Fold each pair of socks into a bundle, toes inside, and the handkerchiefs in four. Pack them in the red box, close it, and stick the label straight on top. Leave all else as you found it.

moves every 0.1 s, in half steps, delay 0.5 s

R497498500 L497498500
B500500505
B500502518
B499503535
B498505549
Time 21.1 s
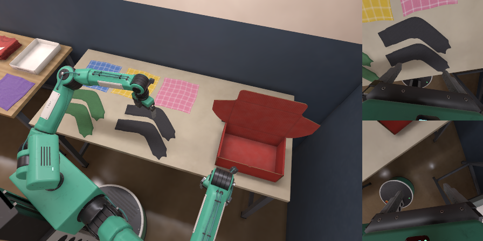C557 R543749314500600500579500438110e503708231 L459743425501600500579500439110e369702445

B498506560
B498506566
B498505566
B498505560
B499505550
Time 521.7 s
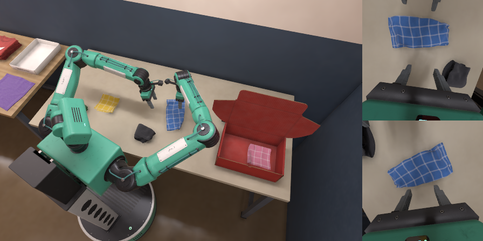C557 R508770454500600498520502598060e533709369 L467768456523597493481498402060e365707488

hold
R497502512500496500497 L468498514498500494497
R493506528500492500493 L438500531497498490494
R485510536499492498500 L430504540496498488500e408518527
R483512538499492498497 L440506537496500488496e420520520
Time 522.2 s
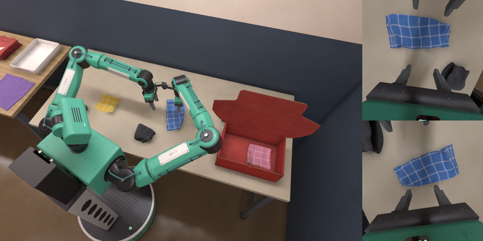C557 R506770450500600500516500599060e536709361 L469769455520598494483497401060e370706486

R482516536500490500500 L452508533496502488500e428526517
R479518536501490502500 L464510532496500488500
R476522538502492499500 L475514534494496489500
R470524540502492499497 L484518535493492490500
R464530542500490500500e475514554 L489524538493490490500
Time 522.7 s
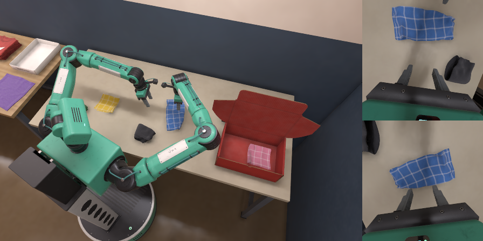C557 R505772455500600500511500599050e535710366 L458770461527596492484496401050e357709490

R458532544500490500500e472514556 L493528540493490490496
R452536546500492500500e469520558 L498532541492490489500
R450536543503492500500e468522557 L504534539493490490500
R468522527 L505522524495494494500
R490506507500498500500 L502506506
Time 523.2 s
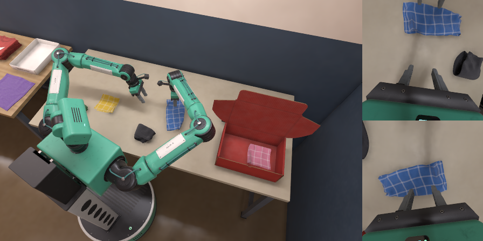C557 R498778466500600500502500600047e530713378 L450774471537592488487493401050e340716494

hold
hold
hold
R499498498
hold
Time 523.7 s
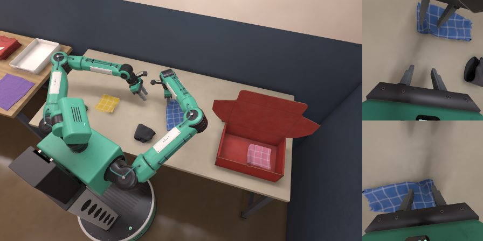C557 R488786477500600500495500600047e523717391 L451782481545588485493487401046e334725496

hold
R500508497
R499520498
R499526498
R499526498
R499526498
R499522498
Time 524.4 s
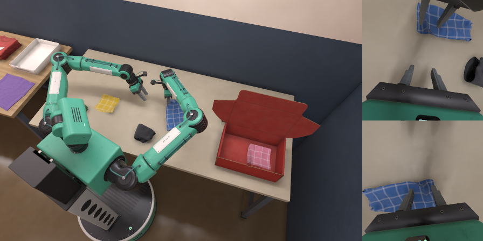C557 R488786476500600500495500600047e523717391 L451782480545588486493487401046e334725496

R499514498
hold
R500498497
R500496497502500499497
R500498497502500499496
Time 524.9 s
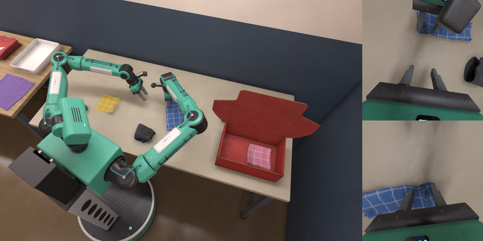C557 R488794477500600500495500600047e523721392 L451782480545588486493487401046e334725496

hold
R499498498500500500494
hold
R500498500
hold
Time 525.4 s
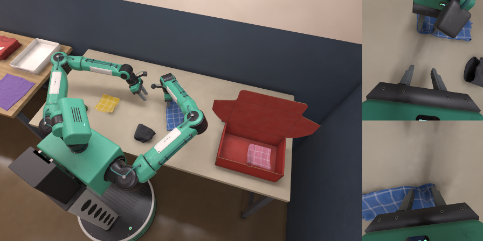C557 R488795476501600500495500600043e524722392 L451782480545588486493487401046e334725496

hold
R499498498501500502491
hold
R499500498500500500500
hold
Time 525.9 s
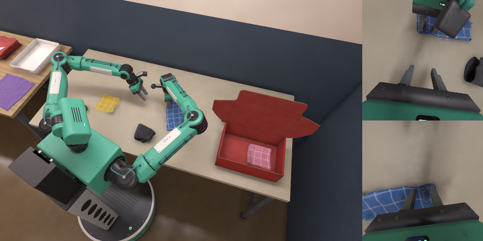C557 R488795477501600500495500600037e524722392 L451782480545588486493487401046e334725496

hold
R500498497500500500492
hold
R500498500500500500497
hold
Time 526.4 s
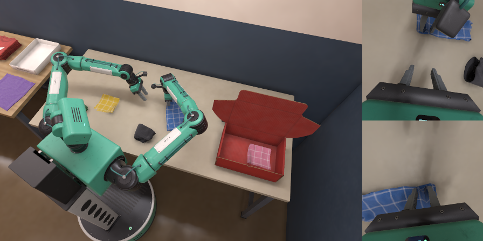C557 R488795477500600500495500600028e524722392 L451782480545588486493487401046e334725496

hold
R500498497500500500494
hold
R499498498500500500497
hold
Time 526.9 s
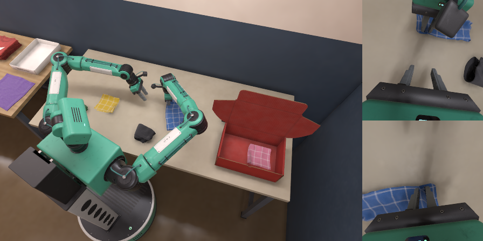C557 R488795477500600500495500600017e524722393 L451782480545588486493487401046e334725496

R499498498500500500504
hold
hold
hold
R500498500500500500495
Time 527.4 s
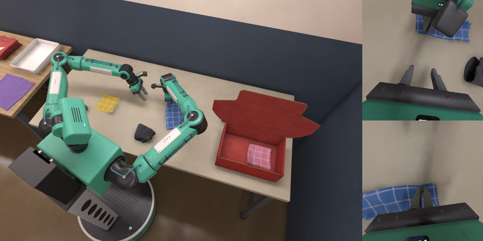C557 R488795477500600500495500600007e524722393 L451782480545588486493487401046e334725496

R500498500500500500495e495496504
R499500498502500499495
hold
R500500497
hold
hold
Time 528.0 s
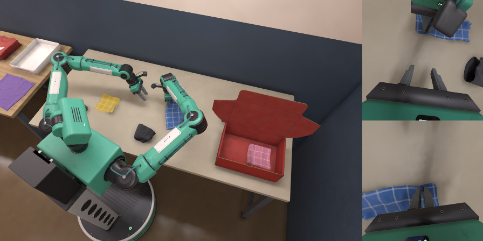C557 R488795477500600500495500600002e523722393 L451782480545588486493487401046e334725496

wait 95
R502488499
R504478499
R506472498
R506474498
R506474498
R504476499
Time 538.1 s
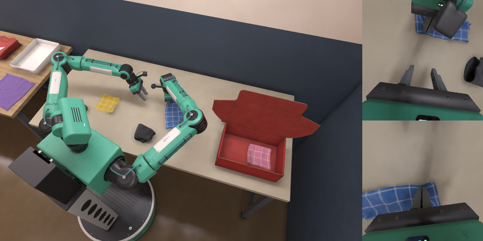C557 R488795477500600500495500600002e523721393 L451782480545588486493487401046e334725496

R502484499
R500492497
hold
hold
R515480496 L510490500504500505500
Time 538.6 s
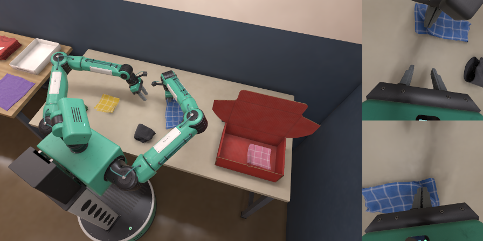C557 R490789477501600500495500600002e523719392 L451782480545588486493487401046e334725496

R530462497e503488490 L520484503506500511500
R538456497e503486490 L526486501505500514500
R535462496e503490490 L528492501504500515500
R532466496e504494492 L531494502504498515500
R533470498e502494493 L533498500505496514500
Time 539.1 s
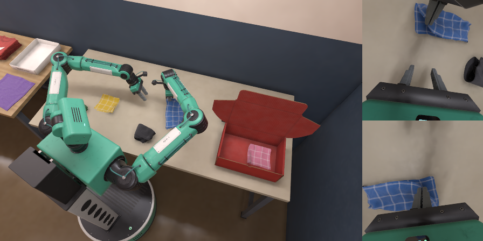C557 R490787477500600500495500600002e523718391 L451782480545588486493487401046e334725496

R530472497 L536502498505496514500
R528474497500500500500 L539502498504498515500
R530478497 L540502497504498515500
R532484496 L542504496505498514500
R532490496501502504500 L544506492506498515500e580490477
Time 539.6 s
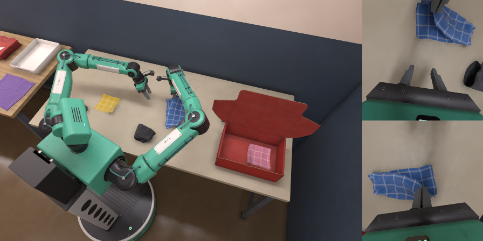C557 R499778477500600500495500600002e525715388 L457779481534593489495490401046e347720495

R532494496503502508500 L544506492506498518500
R532496496503502508500 L546506491506498518500
R532496496503504508500 L548510491506498518500
R535496496502504509500 L549512488508498517500
R534496495502502509500e506510495 L546512488506498515500
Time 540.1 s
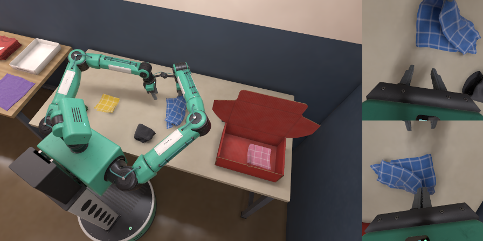C557 R508772477500600500495500600002e526714385 L468780481521598493498494400046e365717492

R519498496 L528506491
L508500497501500502500
hold
hold
hold
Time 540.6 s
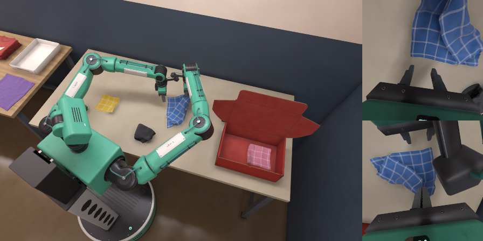C557 R517771476492600502498498600002e530717382 L482783479504600499501499400046e387717483

hold
L528518511500506500500e535520484
L555536524500512500500
L554542522500514500500
L536536515502514499500
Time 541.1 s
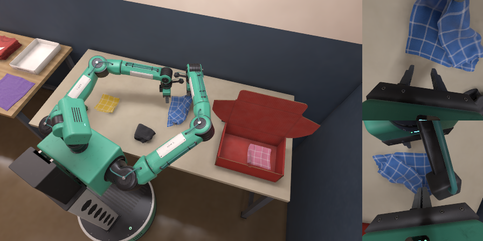C557 R520771475490599503498497600002e530717381 L485784478500600500502500400046e393718480

L516526508
L502520503
L497516500
L497512500
L497508500
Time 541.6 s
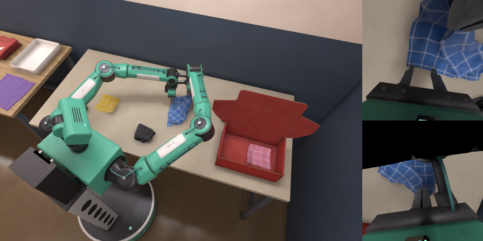C557 R520771475490599503498497600002e530717381 L494791482499600500495500400046e402724476

hold
R498498501
hold
hold
hold
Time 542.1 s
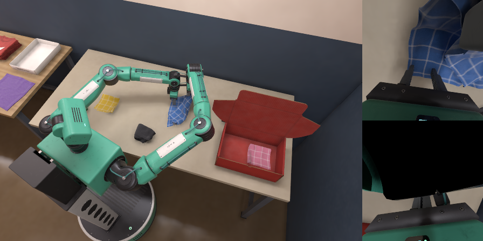C557 R520771475490599503498497600002e530717381 L497796483500600501491501400046e405728475

L499508498500500500495
L498508497
L497510492500500500490
L496510491
L496510491498500501495
L496510491
L496510491500500500495
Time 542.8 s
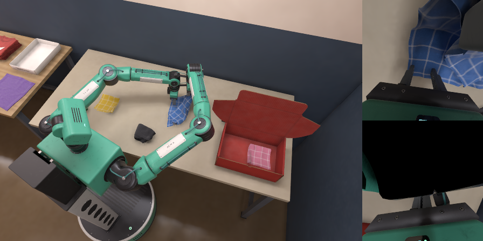C557 R520771475490599503498497600002e530717381 L497796483500600501491501400041e405728475

L496510491
L496510491498500501494
L497510490
L497510490500500500495
L497510490
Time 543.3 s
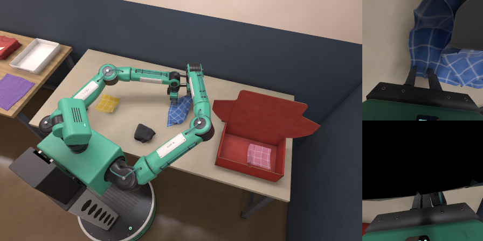C557 R520771475490599503498497600002e530717381 L497796481500600501491501400025e405728475

L496510491498500501495
L496510491
L496510491500500500495
L496510491e503502498
L496510491e508504497
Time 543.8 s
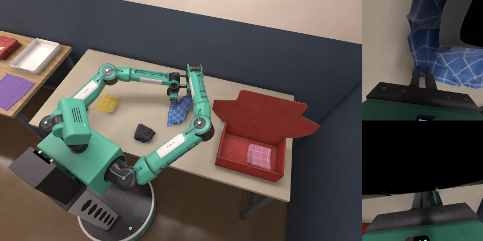C557 R520771475490599503498497600002e530717381 L497796480500600501491501400014e404727475

Le506508498
hold
hold
L496506495
L496500495
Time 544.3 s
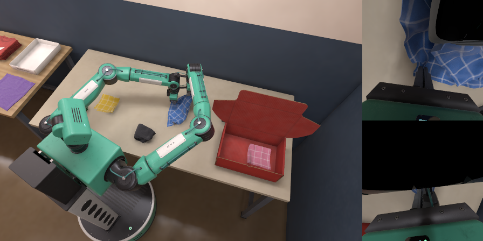C557 R520771475490599503498497600002e530717381 L496796478500600502491502400002e404726475

L498492497
L496482498
L494474499
L494470499
L496468501
L494468502
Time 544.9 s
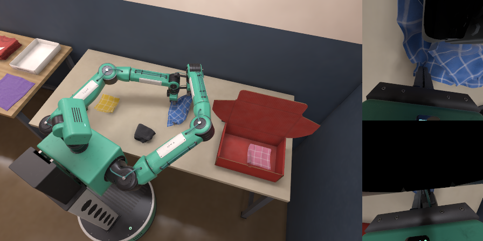C557 R520771475490599503498497600002e530717381 L496795478500600501491501400002e404726475

L496478501
L497490500
hold
hold
hold
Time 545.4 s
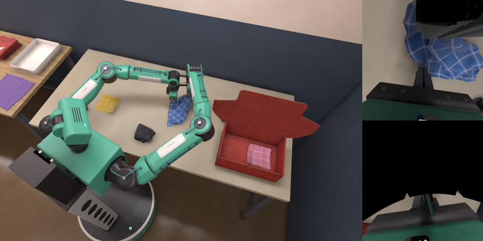C557 R520771475490599503498497600002e530717381 L496789478500600501491501400002e403723475

hold
L494498499
L494498502
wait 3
R491488494500490497500 L480482500500502500500e488484504
R484480492501478494500 L464464502500504500500
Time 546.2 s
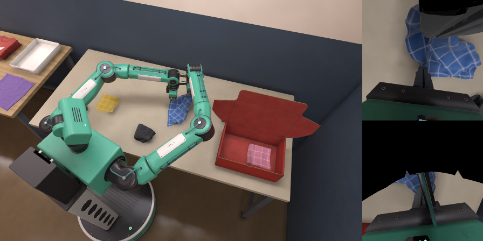C557 R520771475490599503498497600002e530717381 L496787478500600501491501400002e403722475

R478472491500472493500 L454452502499506498500
R477472492500472493500 L454454502497506500500
R476474491500472493500 L454456502498504501500
R477474490500472493500 L453456500498504501500
R474470489500472493500e489482506 L452454499500506500500
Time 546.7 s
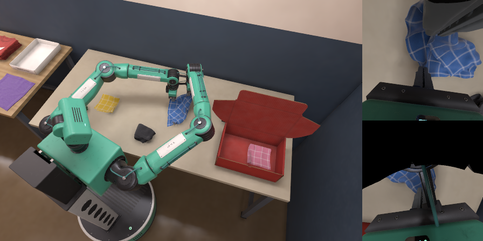C557 R520770475491600502495497600002e530716380 L494786478500600501491501400002e401720475

R472468489500472493500e490480503 L450454500e460472510
R467468490500470497500e491484504 L449452498498506501500e459472508
R464468489500468500500 L447450500498508501500
R463464490500466500500 L444450499500508500500
R460460490500464500500 L443450498500506500500
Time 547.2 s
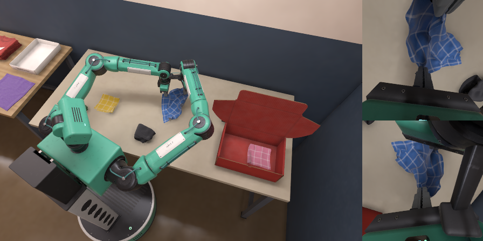C557 R514764473497600501470499595002e529713380 L482774479500600500486500401002e389713481

R456460488500464500500 L441448494498506501500
R455460486500466500500 L441448494498508501500e452476503
R458462487500466500500 L441450494501508502500
R456462485500464500500e488484504 L442454493501508502500
R456466485500464500500e488484504 L446458491498508501500
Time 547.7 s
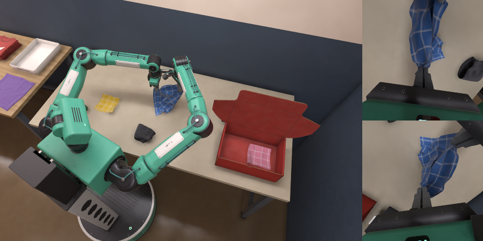C557 R506755470500600500443500582002e527708380 L469761479501600500480500402002e375705484

R458470481500466500500e491488504 L447460490498506501500
R462472479500466500500 L450464487500506500500
R463474478500468500500 L453466488500506500500
R461476474500468500500 L454470485500504500500
R462478473500468500500 L455470484500504500500
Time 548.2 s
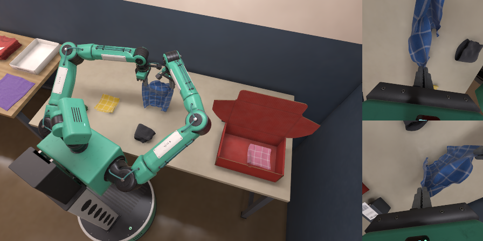C557 R494745467500600500419500559002e525704380 L453748478500600501473501404002e361698485

R464478469500468500500e498492494 L457470482500506500500
R464478469501468502500e498492494 L457472482
R464480469500468503500e499496496 L457476480498504501500e468490494
R466484468498468501500 L460478480498504501500
R466486468500468500500 L463484480501506502500
